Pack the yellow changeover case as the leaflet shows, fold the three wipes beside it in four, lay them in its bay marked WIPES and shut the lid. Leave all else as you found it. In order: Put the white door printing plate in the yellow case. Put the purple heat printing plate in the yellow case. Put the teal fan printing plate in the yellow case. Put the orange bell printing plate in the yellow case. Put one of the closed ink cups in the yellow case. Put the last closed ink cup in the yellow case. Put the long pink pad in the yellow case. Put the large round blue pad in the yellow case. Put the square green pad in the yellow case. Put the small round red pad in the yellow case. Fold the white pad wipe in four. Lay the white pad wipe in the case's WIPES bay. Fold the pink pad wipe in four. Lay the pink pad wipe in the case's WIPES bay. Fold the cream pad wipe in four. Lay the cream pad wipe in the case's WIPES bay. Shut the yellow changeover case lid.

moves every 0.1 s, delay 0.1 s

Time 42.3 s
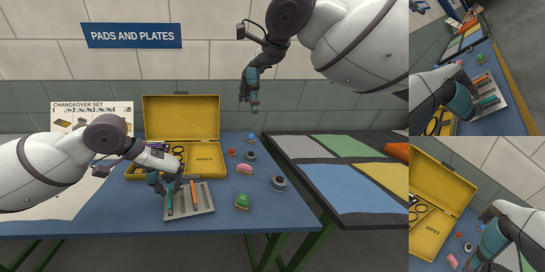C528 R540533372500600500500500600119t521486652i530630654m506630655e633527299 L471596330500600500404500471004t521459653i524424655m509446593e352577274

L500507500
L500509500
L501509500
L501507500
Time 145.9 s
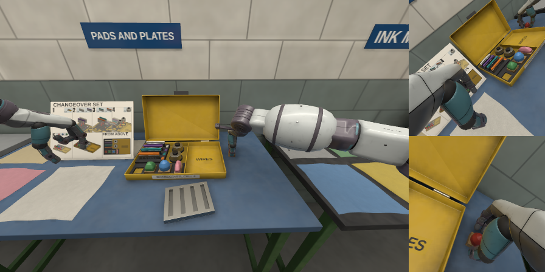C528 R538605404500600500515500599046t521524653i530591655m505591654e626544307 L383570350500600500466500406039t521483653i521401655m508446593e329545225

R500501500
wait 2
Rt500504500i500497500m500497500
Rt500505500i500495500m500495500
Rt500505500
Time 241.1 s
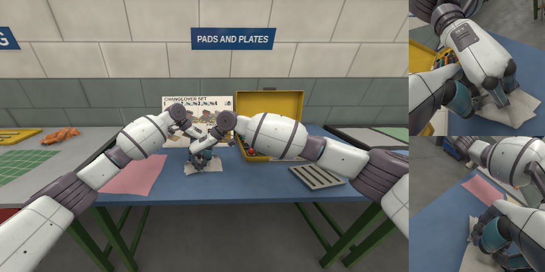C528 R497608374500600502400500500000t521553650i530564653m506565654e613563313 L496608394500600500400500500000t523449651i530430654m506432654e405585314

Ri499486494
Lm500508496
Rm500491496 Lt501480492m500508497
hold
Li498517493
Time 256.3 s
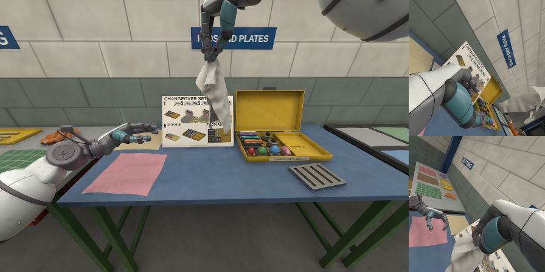C528 R506497367480597516426474562000t520552651i528564654m505562654e625509301 L448563370600500501501500400056t521480653i530404654m506404655e349601244

hold
hold
hold
hold
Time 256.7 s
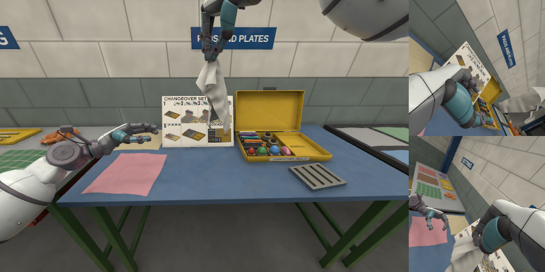C528 R506497367480597516426474562000t520552651i528564654m505562654e625509301 L448563370600500500500500400056t521480653i530404654m506404655e349601244

hold
hold
hold
hold
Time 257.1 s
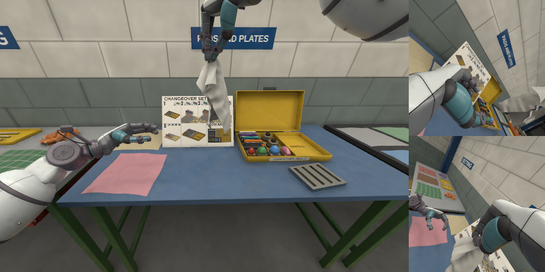C528 R506497367480597516426474562000t520552651i528564654m505562654e625509301 L448563370600500500500500400056t521480653i530404654m506404655e349601244

hold
hold
hold
hold
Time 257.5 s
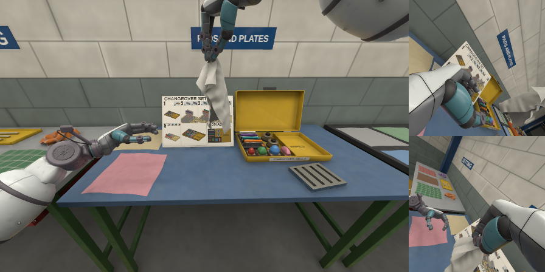C528 R506497367480597516426474562000t520552651i528564654m505562654e625509301 L448563370600500500500500400056t521480653i530404654m506404655e349601244

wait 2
R500500501 L500500501 B499500500
R500500503 L500500503 B498500500
R500500504 L500500504 B496500500
R500500506 L500500506 B494500500
R500500507 L500500507 B493500500
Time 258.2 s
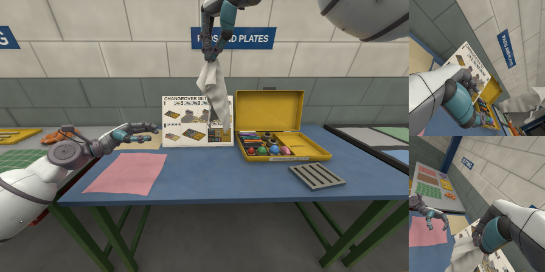C528 R506497368480597516426474562000t520552651i528564654m505562654e625509301 L448563371600500500500500400056t521480653i530404654m506404655e349601245

R500499509 L500499509 B491500500
R500500511 L500499511 B489500500
R499500512e496497502 L500500512 B488500500
R499500512 L500500513 B487500500
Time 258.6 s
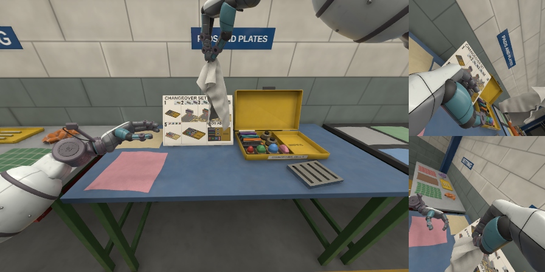C528 R506497373480597516426474562000t520552651i528564654m505562654e623509302 L448563375600500500500500400056t521480653i530404654m506404655e352603249

R500499513 L500500514 B486500500
R501500515 L500501515e505500512 B485500500
R500500516 L500499516 B485500500
R500500517 L500500516 B484500500
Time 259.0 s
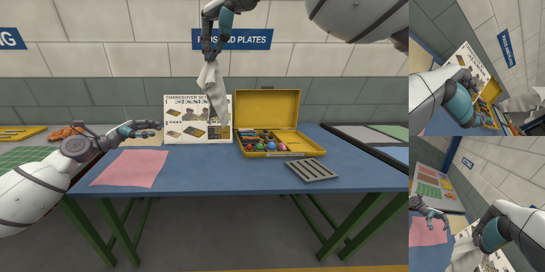C528 R506497378480597516426474562000t520552651i528564654m505562654e621509304 L448563381600500500500500400056t521480653i530404654m506404655e354604254

R500500517 L500500517 B483500500
R500500517 L500500517 B483500500
R500500517 L500499517 B483500500
R500500517 L500500517 B484500500
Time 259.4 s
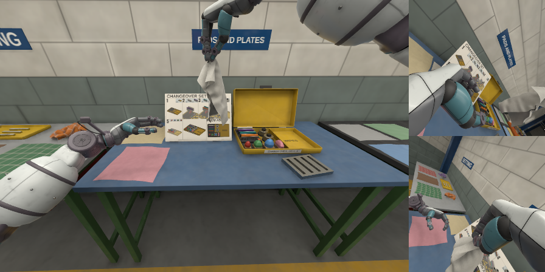C528 R506497386480597516426474562000t520552651i528564654m505562654e616510307 L448563389600500500500500400056t521480653i530404654m506404655e359605261

R500500517e492496504 L500500517 B484500500
R500500516 L500501516 B484500500
R500500515 L500500515 B485500500
R500500513 L499499514 B486500500
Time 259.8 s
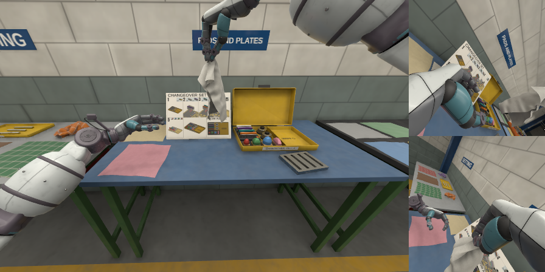C528 R506497392480597516426474562000t520552651i528564654m505562654e614509309 L448563395600500500500500400056t521480653i530404654m506404655e362605266

R500500514501501500500 L500500514 B487500500
R500501513 L501501513 B488500500
R500500511 L500501511 B489500500
R500500509 L500499509 B490500500
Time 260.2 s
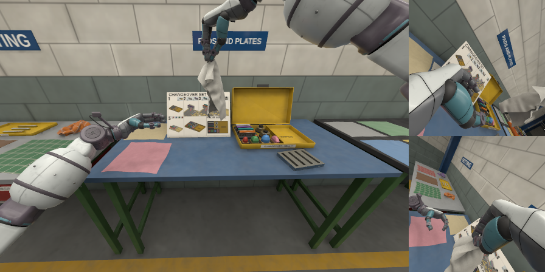C528 R506497399480596517426474562000t520552651i528564654m505562654e610509311 L448563401600500500500500400056t521480653i530404654m506404655e366605271

R500500508 L500500508 B492500500
R500500506 L500500506 B494500500
R500500505 L500501505e500496503 B496500500
R500501504
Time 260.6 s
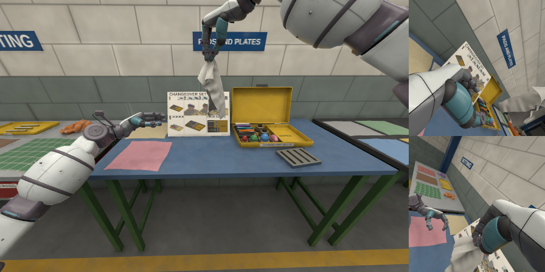C528 R506497402480596517426474562000t520552651i528564654m505562654e608509312 L448563404600500500500500400056t521480653i530404654m506404655e367605274

B499500500
hold
hold
hold
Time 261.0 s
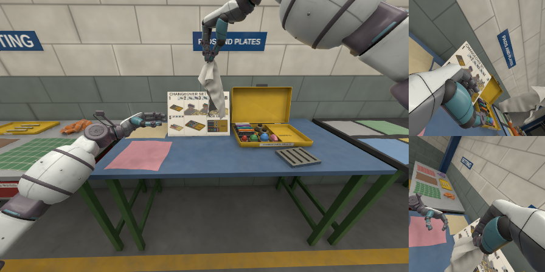C528 R506497402480596517426474562000t520552651i528564654m505562654e608509312 L448563405600500500500500400056t521480653i530404654m506404655e367604274

hold
L501500500t500498500m500501500
L504500497500499500500
L509500494500497499500t500495500i500502500m500502500
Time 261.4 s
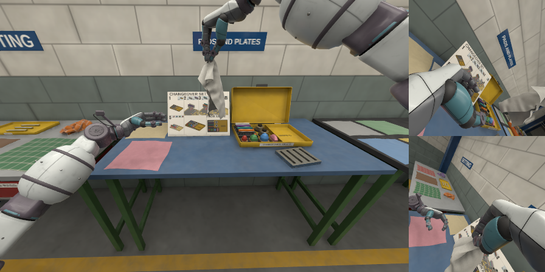C528 R506497402480596517426474562000t520552651i528564654m505562654e608509312 L448563404600500501501500400054t521479653i530404654m506404655e367604273

L516499489500495498500t500498500i500501500
L522499485500493498500
L527498482501491498500i500502500m500501500
L528498482501491498500
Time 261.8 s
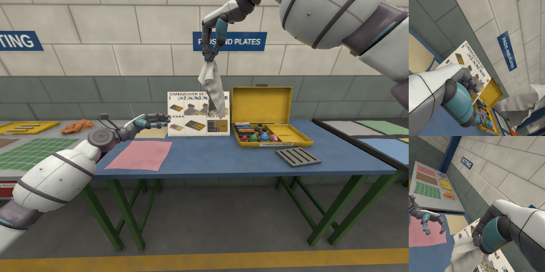C528 R506497402480596517426474562000t520552651i528564654m505562654e608509312 L457563399599498511511500401051t522477653i530406655m506406655e362603268

L524498484501493498500e478473493
L518499487500495498500e487483496
L516499489500496498500e501506496
L517500489500496499500
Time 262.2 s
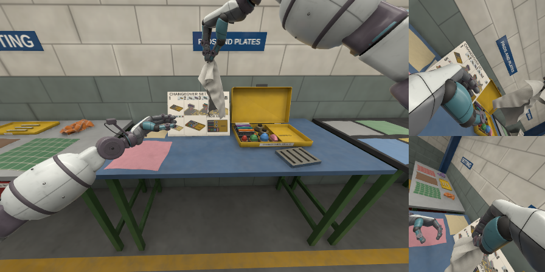C528 R506497402480596517426474562000t520552651i528564654m505562654e608509312 L464562394598495519519501402050t521477653i530407654m506406655e356596266

L521499487500494499500
L525499485501492498500
L527499483501490497500
L529498481501489497500
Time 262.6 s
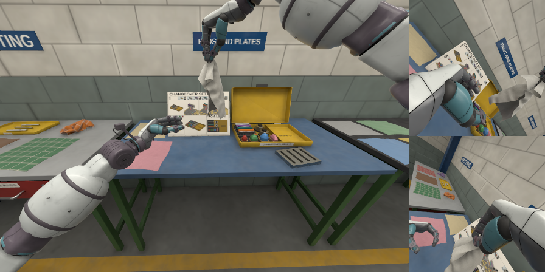C528 R506497402480596517426474562000t520552651i528564654m505562654e608509312 L474562389596493528529501404050t521477653i530407654m506406655e368614264

L530498481501490497500
L531498481501490497500e568547493
L531497486500490497500
L531496492501490497500
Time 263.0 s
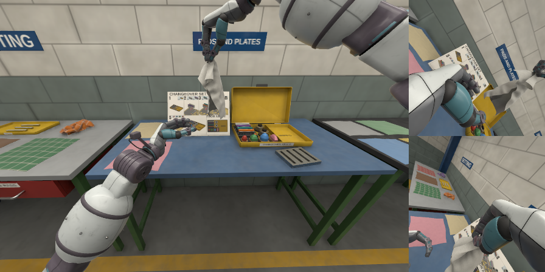C528 R506497402480596517426474562000t520552651i528564654m505562654e608509312 L486561381590489542543500410050t521477653i530407654m506406655e396638261

L532494502501491497500e567522504
L533494509501492498500e558512511
L531493513501493498500e548504514
L528493512501493498500e538501513
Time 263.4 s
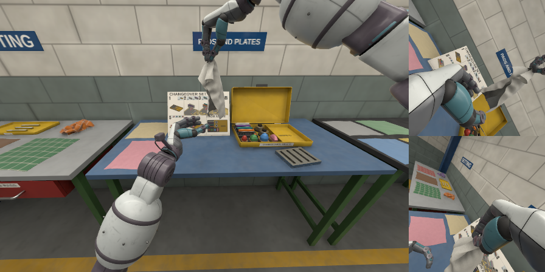C528 R506497402480596517426474562000t520552651i528564654m505562654e608509312 L498558383583486553554500416050t521477653i530407654m506406655e422648263

L522494510501494498500e526498512
L516496506501496499500e516498508
L509498504e509499505
Le504499502
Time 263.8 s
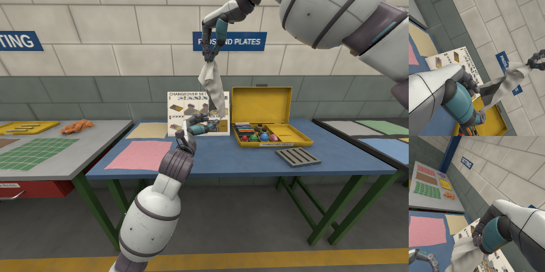C528 R506497402480596517426474562000t520552651i528564654m505562654e608509312 L507556387579483559560500420050t521477653i530407654m506406655e435648268

hold
hold
hold
hold
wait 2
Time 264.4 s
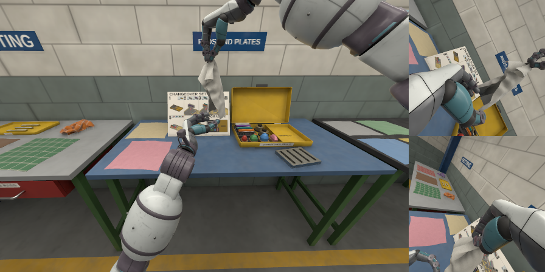C528 R506497402480596517426474562000t520552651i528564654m505562654e608509312 L507556388579483559560500420050t521477653i530407654m506406655e435648268

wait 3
L503499502e498498504
L506499505e495495508
L510498508e493491513
L512498510e491488517
L514497511e491486519
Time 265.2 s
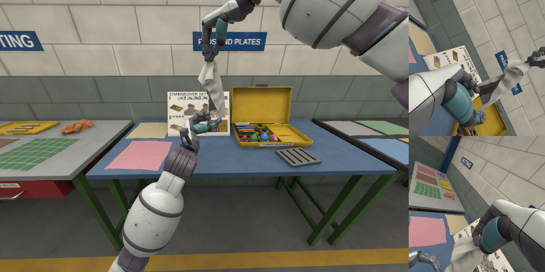C528 R506497402480596517426474562000t520552651i528564654m505562654e608510312 L510555390579483559560500420050t521477653i530407654m506406655e432644273

L515497512e491486520
L514497512e491484520
L514497511e491485519
L511498508e493487516
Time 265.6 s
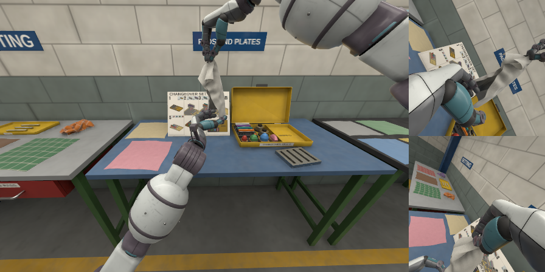C528 R506497402480596517426474562000t520552651i528564654m505562654e608509312 L515554394579483559560500420050t521477653i530407654m506406655e430640279

L508499506e494490511
Le496494506
L501499501500500500500
hold
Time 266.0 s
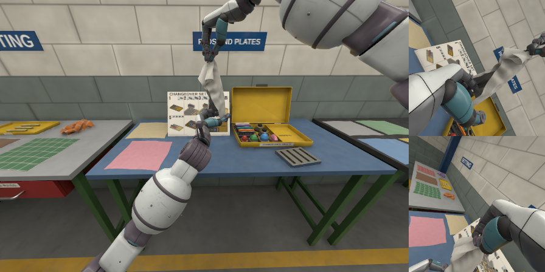C528 R506497402480596517426474562000t520552651i528564654m505562654e608509312 L519553397579483559560500420050t521477653i530407654m506406655e428636284

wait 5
Lt500499500i500501500m500501500
Lt500496500i500504500m500505500
Lt500495500i500505500
Li500505500m500505500
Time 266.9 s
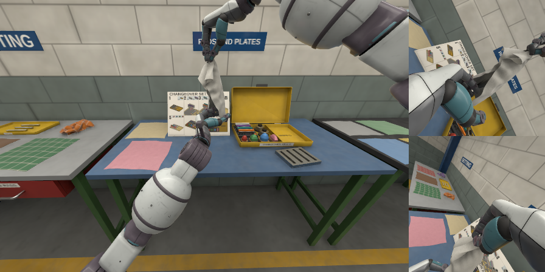C528 R506497402480596517426474562000t520552651i528564654m505562654e608509312 L519553397579483559560500420048t522476653i530408654m506408655e428636284

Lt500496500i500505500m500505500
Lt500496500i500505500m500505500
Lt500496500i500505500m500505500
Lt500496500i500505500m500505500
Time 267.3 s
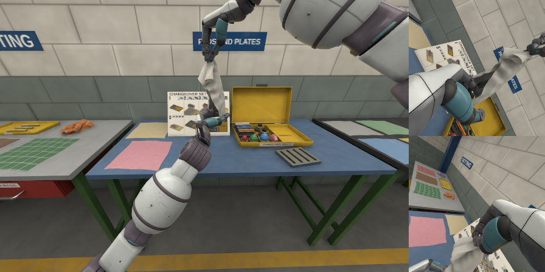C528 R506497402480596517426474562000t520552651i528564654m505562654e608509312 L519553397579483559560500420036t522471653i530415655m506415655e428636284

Lt500495500i500505500m500505500
Lt500495500i500505500m500505500
Lt500495500i500505500m500505500
Lt499495500i500505500m500505500
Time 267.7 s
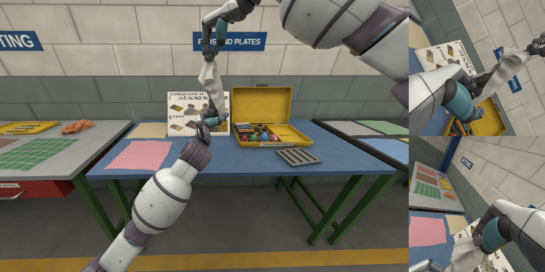C528 R506497402480596517426474562000t520552651i528564654m505562654e608509312 L519553397579483559560500420023t522465653i530422655m506421655e428636284

Lt499495500i500505500m500506500
Lt500495500i500505500m500506500
Lt500495500i500505500m500506500
Lt500495500i500505500m500506500
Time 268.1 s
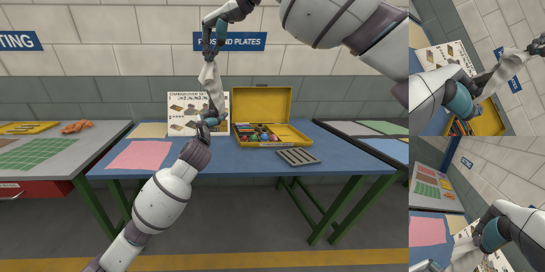C528 R506497402480596517426474562000t520552651i528564654m505562654e608509312 L519553397579483559560500420012t521460653i530427655m506428655e428636284

Lt500495500i500505500m500506500
Lt500495500i500506500
Lt500495500
Lt500495499i500506499m500505499
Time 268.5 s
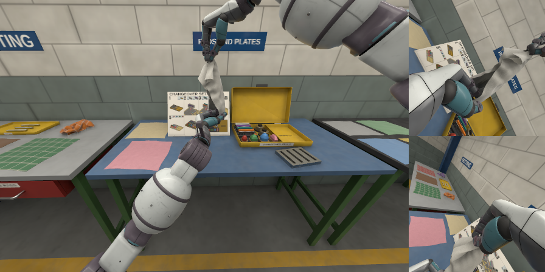C528 R506497402480596517426474562000t520552651i528564654m505562654e608509312 L519553397579483559560500420000t522454654i530433655m506434655e428636284

Lt500494500
Lt500493500
Lt501489497i500508498m500502499
Lt502479492i499516494m500506497
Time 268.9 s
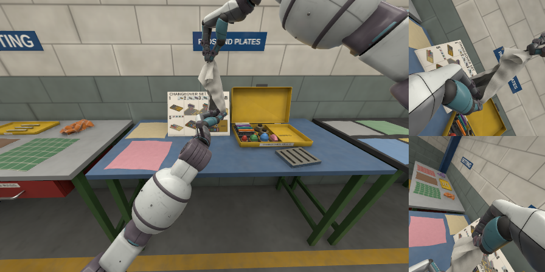C528 R506497402480596517426474562000t520552651i528564654m505562654e608509312 L519553397579483559560500420000t521452655i530434656m506438655e428636284

Lt503469487i498523491m501510495
Lt504469487
hold
hold
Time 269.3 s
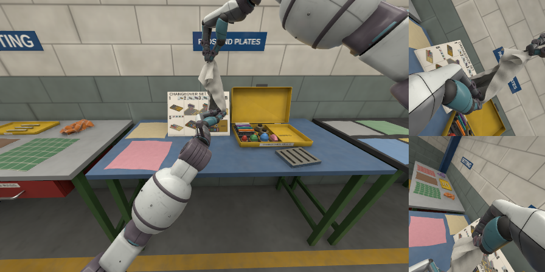C528 R506497402480596517426474562000t520552651i528564654m505562654e608509312 L519553397579482559560500420000t521450654i533438655m507439654e428636284

hold
hold
hold
hold
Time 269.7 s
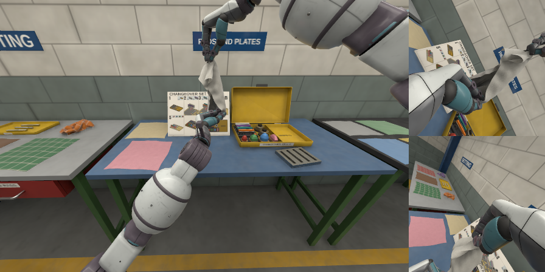C528 R506497402480596517426474562000t520552651i528564654m505562654e608509312 L519553397579483559560500420000t521450654i534438655m507439654e428636284

hold
hold
hold
hold
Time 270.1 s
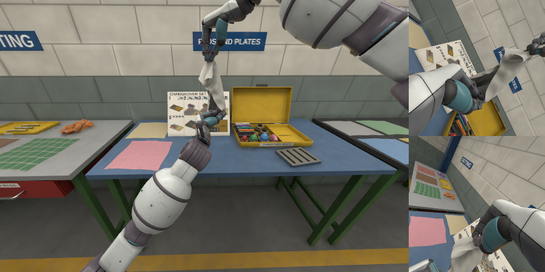C528 R506497402480596517426474562000t520552651i528564654m505562654e608509312 L519553397579483559560500420000t521450654i534438655m507440654e428636284

hold
hold
hold
hold
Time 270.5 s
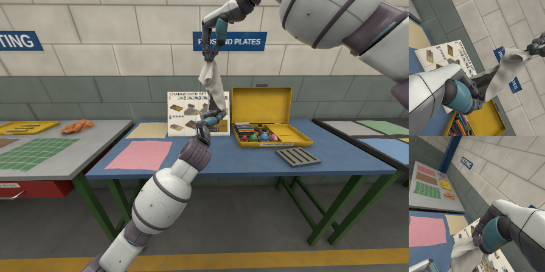C528 R506497402480596517426474562000t520552651i528564654m505562654e608509312 L519553397579483559560500420000t521450654i534438655m507440654e428636284

hold
hold
hold
hold
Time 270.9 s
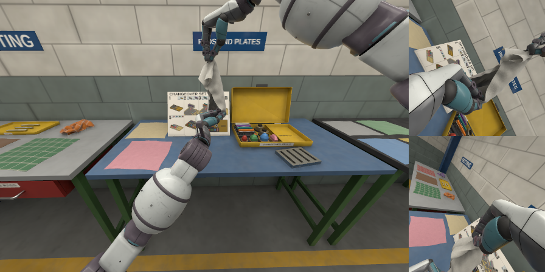C528 R506497402480596517426474562000t520552651i528564654m505562654e608509312 L519553397579483559560500420000t521450654i534438655m507440654e428636284

hold
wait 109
R502501500500501500500 L496499500499501501500
R505502499 L490497500499502502500e478490505
R508503499500502500500 L483495500498504504500
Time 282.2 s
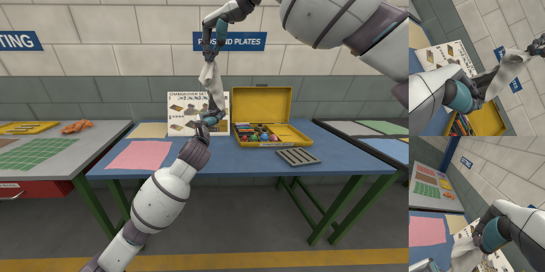C528 R507498402480596517427474563000t520552651i528564654m505562654e609510312 L517553397580484558559500419000t521450654i534438655m507440654e424634285

R510504499499504500500 L478494501497506506500
R511505498499504500500 L473493501496507508500
R511506498499504500500 L471491501495508509500
R511508499498505500500 L470490501495508509500e438455508
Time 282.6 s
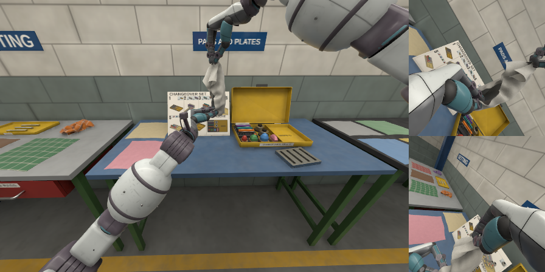C528 R511500402481597517430474566000t520552651i528564654m505562654e612510310 L509551397585494552553501415000t521450654i534438655m507440654e409626288

R511509499498505501500 L470491501495508509500e439452504
R509509499497504501500 L470492502495509509500
R508510500497504501500 L470491502496509509500
R507511501497504501500 L472491502496508509500
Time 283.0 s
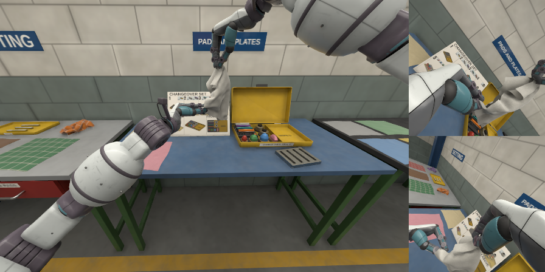C528 R515503401481597515435476572000t520552651i528564654m505562654e616512309 L497548397590507542542501409000t521449654i534438655m507440654e386608290

R507512501497505501500 L474490501496507510500
R507511500496505502500 L479488501497507511500
R507512500496504502500 L482486502499506511500
R507512500497504501500e507502496 L486486502500505512500e480460501
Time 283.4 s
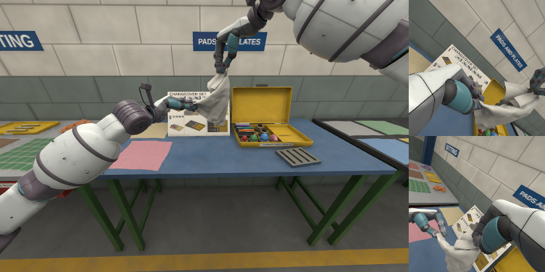C528 R518509401479597511441478578000t520552651i528564654m505562654e619515307 L486543398592523532532503405000t521449654i534438655m507440654e368586288

R506513501497504501500e507501495 L488486502500505512500
R505512500496504502500e506502496 L489485501500505512500
R505511500496504502500e505506498 L489485501501504512500
R505511501497504502500e505505498 L489485502501504512500
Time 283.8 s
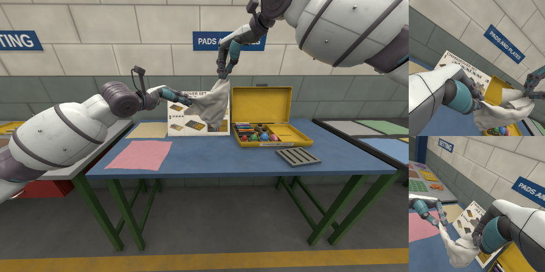C528 R520513401478597508446481582000t520552651i528564654m505562654e621515306 L482538398589537526525507404000t521449654i534438655m507440654e363574289

R505512501497504503500e506507498 L490486501501504512500
R504512501497504503500 L490486501500504512500
R503510500497503503500 L490485502500504512500
R501510500497503504500 L489487502500505512500
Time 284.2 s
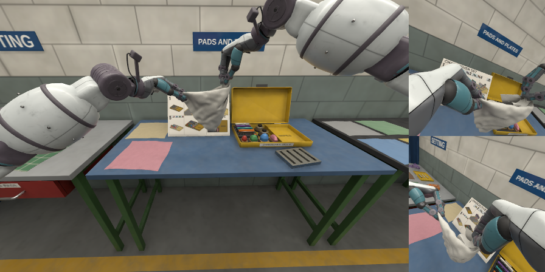C528 R522519401474596505452483586000t520552651i528564654m505562654e624519305 L476533398582553521517513402000t521449654i534438655m507440654e361562291

R500510501497503504500 L489486501501505511500
R500510501497502504500 L489485501501504511500
R500510500497502504500 L490485502501504512500
R501510500497503505500 L491486502501504512500
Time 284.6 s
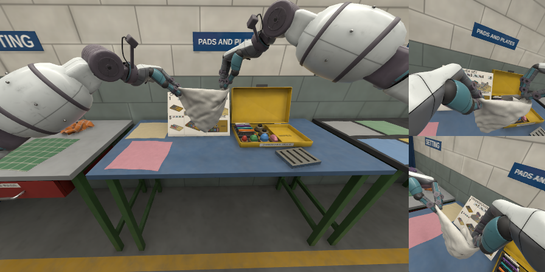C528 R522523401469595502456484588000t520552651i528564654m505562654e625522305 L472528398575564517509515402000t521449654i534438655m507440654e362556292

R501510501497503505500 L493487501501504512500
R500510501497502504500 L496487501501503512500
R499510500497502504500 L498486501501502512500
R499510500497502505500 L501487500502502512500t504472488
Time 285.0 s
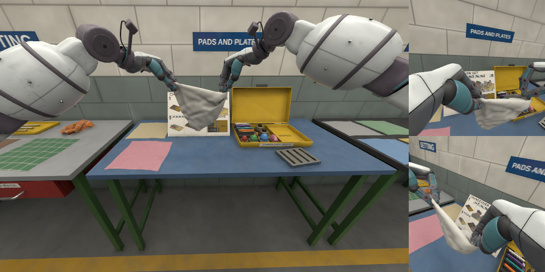C528 R522527402463593499460485591000t520552651i528564654m505562654e627525304 L469523399564576514500518402000t521449654i534438655m507440654e364549295

R500509500497503505500e506506497 L505488500503501512500
R501509500497503505500e505504497 L507488500503501512500
R501510500497502505500 L508488499503501512500
R500511500497502504500 L507488499503500512500
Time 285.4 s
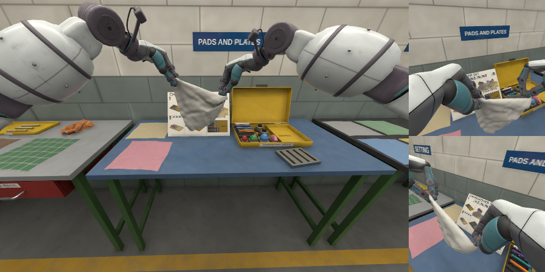C528 R521531402456590497465486593000t520552651i528564654m505562654e629528303 L470518399550585516495521402000t521449653i534438655m507440654e368541299

R499511500497502504500 L508489500503500512500
R499509501497502505500 L507488500503500512500
R500510501497503505500e502506500 L508488499503501512500e512478507
R500510500497503504500 L507489499503501512500
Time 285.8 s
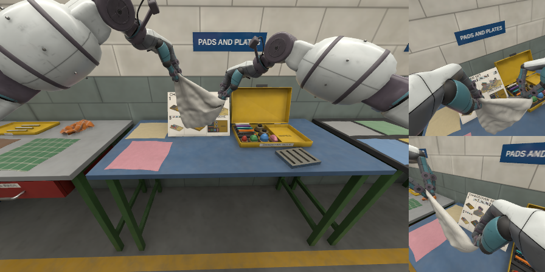C528 R521535402450586494469489594000t520552651i528564654m505562654e630532303 L473514399535592519491524403000t521449653i534438655m507440654e373534303

R500509499497502504500 L507488499503501512500
R500509500498502504500 L507489499503500511500
R501509501498502504500 L506491500502500510500
R500507500498502503500 L505494500501500508500
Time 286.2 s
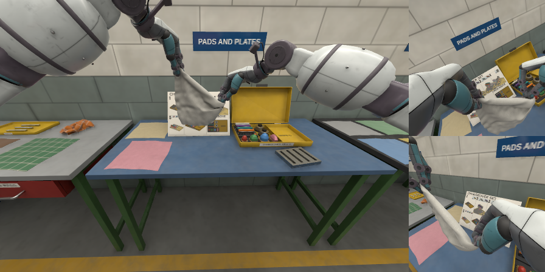C528 R521539401444583492473491596000t520552650i528564654m505562654e632535302 L475509399518596523485525404000t521449653i534438655m507440654e380524306

R500504500499501502500 L502495500501500505500
R499502500 L501498500501501503500
hold
L500499500500500500500
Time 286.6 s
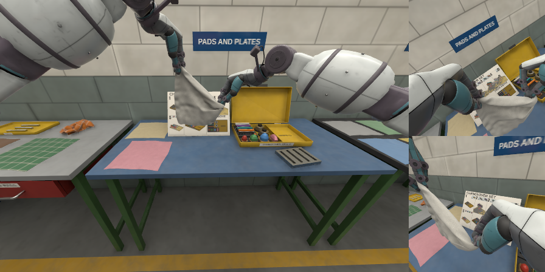C528 R520540401443582492474491596000t520552651i528564654m505563654e632536301 L476507399513596524483526405000t521449653i534438655m507440654e381521307

hold
hold
hold
hold
